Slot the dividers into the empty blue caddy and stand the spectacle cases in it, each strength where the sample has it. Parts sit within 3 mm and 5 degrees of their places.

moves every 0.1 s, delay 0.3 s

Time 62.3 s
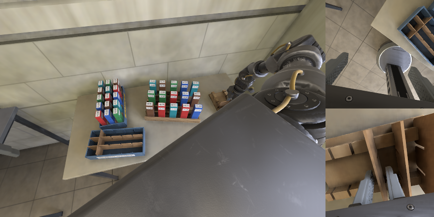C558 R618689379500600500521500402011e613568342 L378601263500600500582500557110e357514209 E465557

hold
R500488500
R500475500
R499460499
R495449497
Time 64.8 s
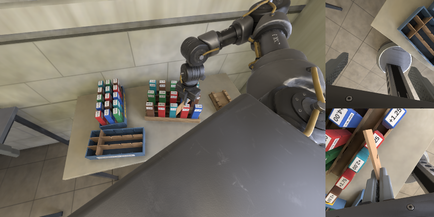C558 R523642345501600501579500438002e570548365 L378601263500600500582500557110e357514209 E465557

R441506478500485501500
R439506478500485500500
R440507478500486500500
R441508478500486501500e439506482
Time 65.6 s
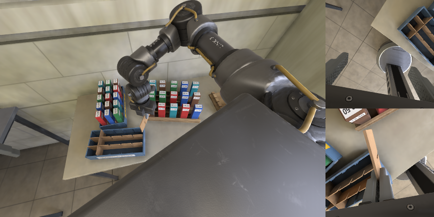C558 R472648326501600500597499476002e511553359 L378601263500600500582500557110e357514209 E465557

R442516479500487500500
R444518480501489501500
R448522481501493501500
R455524484500496501500
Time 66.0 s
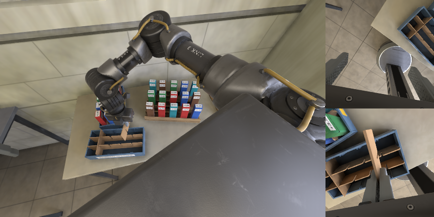C558 R444653316501600499600499499002e489557345 L378601263500600500582500557110e357513209 E465557

R469522489500498501500
R483518495
R495511500
R500504501
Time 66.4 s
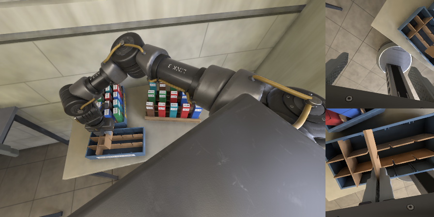C558 R425663309501600500600499507002e475564328 L378601264500600500582500557110e358513209 E465557

hold
hold
R500509500
R500518500
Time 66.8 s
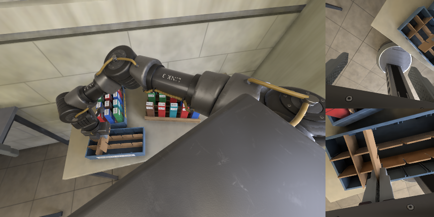C558 R423666308500600500600500507002e473567326 L378601263500600500582500557110e357513209 E465557

R501520500
R501519501
R500520501
R501525501
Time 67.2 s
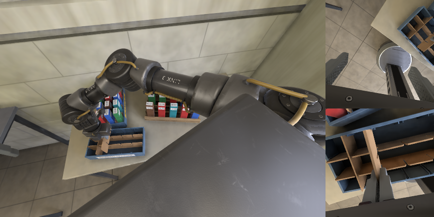C558 R423671308500600500600500507002e473571324 L378601264500600500582500557110e357513209 E465557

R501533500
R501536501
R500532501
R501523500
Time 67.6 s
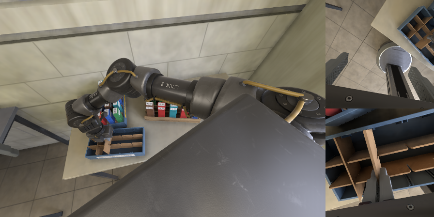C558 R423679309500600500600500507002e472577321 L378600264500600500582500557110e357514209 E465557

R501513501
hold
hold
hold
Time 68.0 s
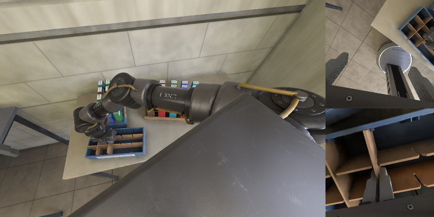C558 R423689308500600500600500507002e472584316 L378601264500600500582500557110e357513209 E465557

R501503500500500500520
hold
hold
hold
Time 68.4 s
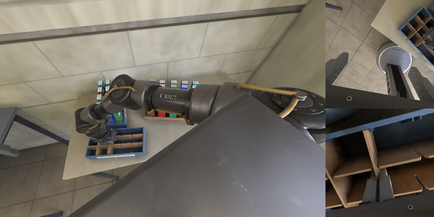C558 R423689308500600499600500507002e472584316 L378601264500600500582500557110e357513209 E465557

R501503500500500499500
hold
hold
R500499500
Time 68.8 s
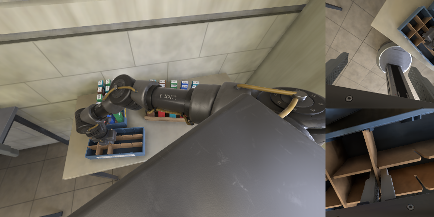C558 R423690308500600500600500507020e472584315 L378601263500600500582500557110e357513209 E465557

R500496500
R500485500
R501474501
R502466502
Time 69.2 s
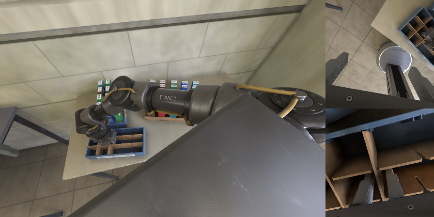C558 R423690308500600500600500507022e472584315 L378601264500600500582500557110e357513209 E465557

R510464503
R527467508500501500500
R544473514500504500500
R555480518499507500500
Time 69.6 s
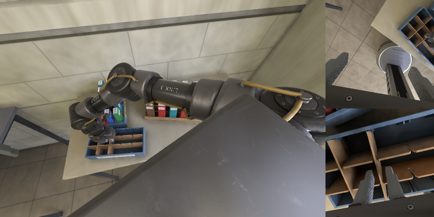C558 R425677309500600500600500507022e474574324 L378601263500600500582500557110e357513209 E465557

R561484519499510500500
R564486520500513500500
R563488519500514499500
R563489519500515499500
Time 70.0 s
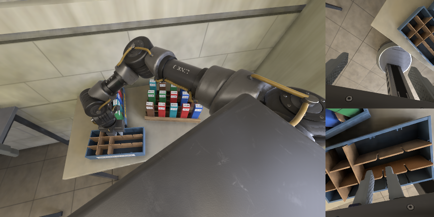C558 R446667315499600500600501497022e490566344 L378601263500600500582500557110e357513209 E465557

R563491519499515499500
R565493520499515499500
R564494520500515499500
R565494520500515500500
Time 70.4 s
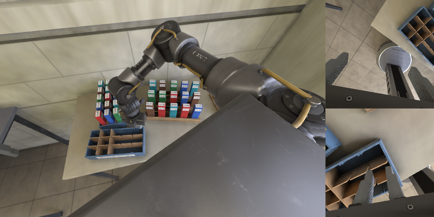C558 R473662324500600500597500476022e513563359 L378601264500600500582500557110e357513209 E465557

R563494519500515500500
R564494519500515499500
R563495519500515499500e573490502
R563496519500515499500
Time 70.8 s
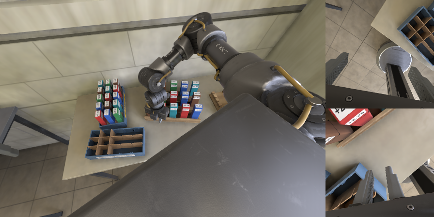C558 R500659332499600500589501455022e541561366 L378601263500600500582500557110e357513209 E465557

R563497519500515500500
R564498519500515500500
R563498519500514500500
R563499519500515499500
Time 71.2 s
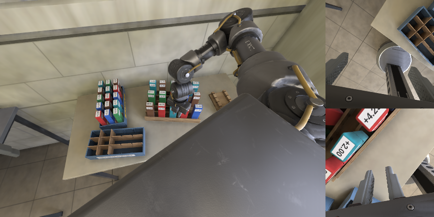C558 R530658341500600500575500434022e574558364 L378601263500600500582500557110e357514209 E465557

R563500519500515499500
R562500520500515500500
R563501520500515500500
R563503520500515499500
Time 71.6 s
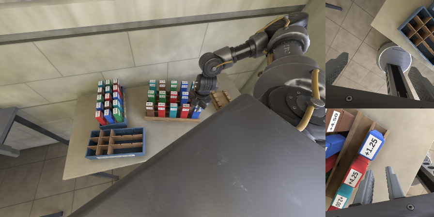C558 R557657350500600500559500420022e606557350 L378601263500600500582500557110e357514209 E465557

R564505520500515499500
R562506520501515500500
R562508519501514500500e519501472
R561511519500513499500e512502481
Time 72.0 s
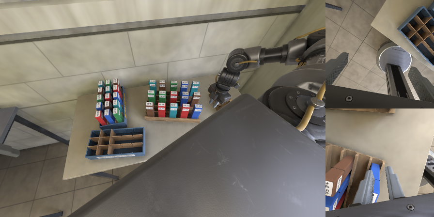C558 R581658357500600499543500410022e625556332 L378601263500600500582500557110e357514209 E465557

R560515518500511499500e506501491
R554521517501507500500e500499502
R545525515501504500500e494500511
R528524510e490503515
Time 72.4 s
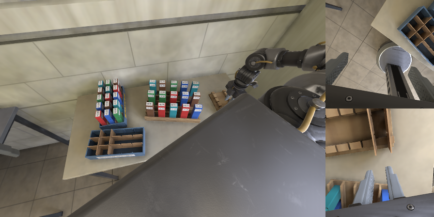C558 R607663365500600499525500403022e631556323 L378601264500600500582500557110e357514209 E465557

R512519505
R503510501500500499500
R500503499
R499500499
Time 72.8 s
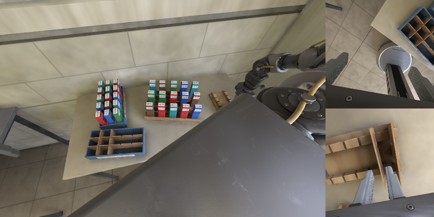C558 R621673369500600500521500402022e627557328 L378601263500600500582500557110e357514209 E465557

hold
hold
R499510500
R499520501
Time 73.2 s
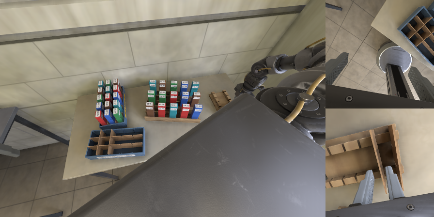C558 R621674369500600500521500402022e627557329 L378601264500600500582500557110e357514209 E465557

R499527501
R500530500e485516514
R500525500
R501519499
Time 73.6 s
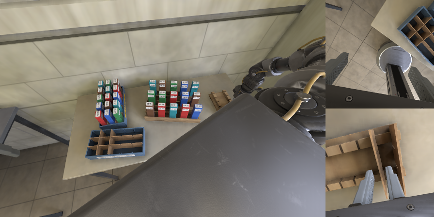C558 R621681370500600500521500402022e623560334 L378601263500600500582500557110e357514209 E465557

R500509500
hold
hold
R500499500501500500478
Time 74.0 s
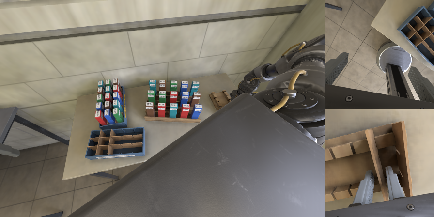C558 R621689369500600499521499402022e619565337 L378601263500600500582500557110e357514209 E465557

hold
hold
hold
hold
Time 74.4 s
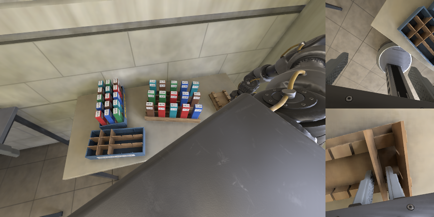C558 R621689369500600501521500402018e619565337 L378601263500600500582500557110e357514209 E465557

hold
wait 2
R499489500
R499476500
R499460499
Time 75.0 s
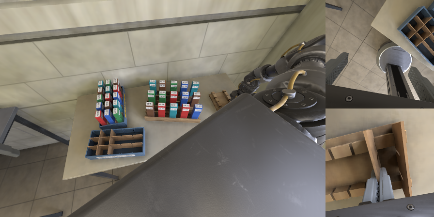C558 R621689369500600500521500402002e619565337 L378601263500600500582500557110e357514209 E465557

R496449498
R486445495
R475446491499499501500
R463453488499496500500
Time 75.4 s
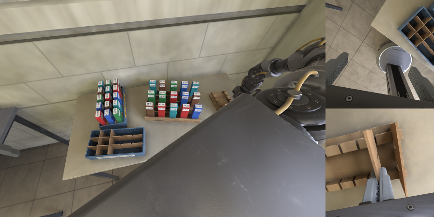C558 R620674369500600501521501402002e627557328 L378601263500600500582500557110e357514209 E465557

R454462485499494500500
R447471483499490500500
R443477482499487500500
R441482481499486500500
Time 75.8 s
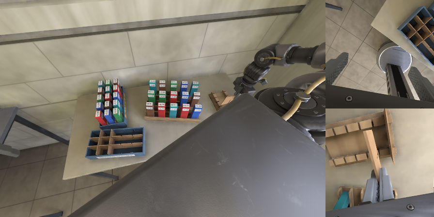C558 R606654365500600501526501403002e633552320 L378601264500600500582500557110e357514209 E465557

R440486480499485500500
R439490480500484500500
R440493480500485500500
R440496480499485501500e462508542
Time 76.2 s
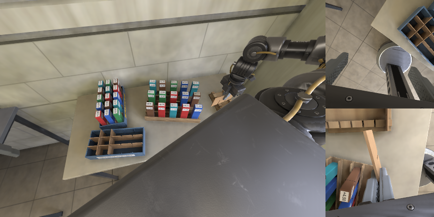C558 R581645357500600500545500411002e628553327 L378601263500600500582500557110e357514209 E465557

R439497479499484501500e452505545
R439498480500484500500e441499548
R439500479499485500500e431492547
R440501480499485500500e423484542 Le500500500
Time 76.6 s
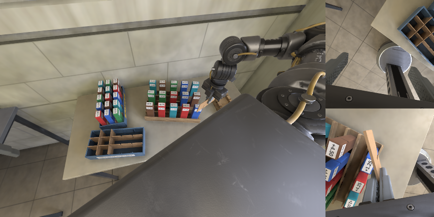C558 R555643348500600500564500423002e612556345 L378601263500600500582500557110e357514209 E465557

R440502480500484500500e416486535
R441504480500485500500e417494525
R440505479500485501500e418500517
R441506480500485501500e418497508
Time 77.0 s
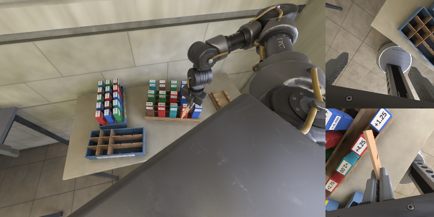C558 R527644338501600500582500442002e580551363 L378601263500600500582500557110e357514209 E465557

R441507480499485501500e422498501
R440508480500485500500e426503494
R440509479500484500500e431507489 Le500502499
R441510480500484500500e437509485 Le499501500
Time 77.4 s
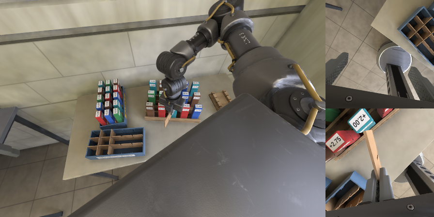C558 R504647331500600500591500459002e544551367 L378601263500600500582500557110e357514209 E465557

R442510481500485501500e443509481
R442513480500485501500
R442513481500485501500
R443515481500486501500
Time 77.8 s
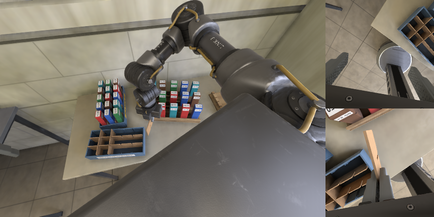C558 R479651323501600500598499481002e516554361 L378601263500600500582500557110e357514209 E465557

R444517481500488500500
R447520482500491500500
R453521485500494501500
R468520490
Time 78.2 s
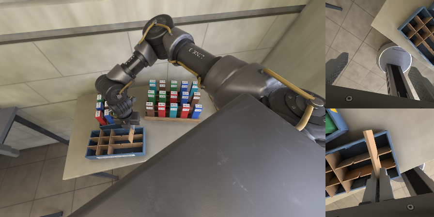C558 R454657314501600500600499501002e495560349 L378601263500600500582500557110e357514209 E465557

R482516495
R494510499
R500503501
R501500500
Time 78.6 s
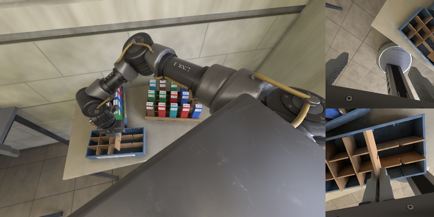C558 R439665310500600500600500507002e484566338 L378601264500600500582500557110e357514209 E465557

hold
R500501500
R500509500
R500517500501500500500
